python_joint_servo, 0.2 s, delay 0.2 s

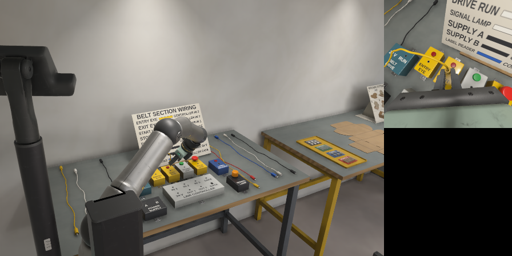R joints 64 54 13 66 31 64 -106, 513 -473 93, 51 35 -79, 57 -82 0, 13. Torso joints 515. Base. Camera -748 166 882, 79 -47 -39, -50 -87 3
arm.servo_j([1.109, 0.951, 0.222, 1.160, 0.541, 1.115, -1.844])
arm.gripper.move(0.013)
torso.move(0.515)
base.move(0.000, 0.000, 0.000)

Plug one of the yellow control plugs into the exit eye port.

arm.servo_j([1.111, 0.957, 0.222, 1.166, 0.541, 1.106, -1.853])
arm.gripper.move(0.000)
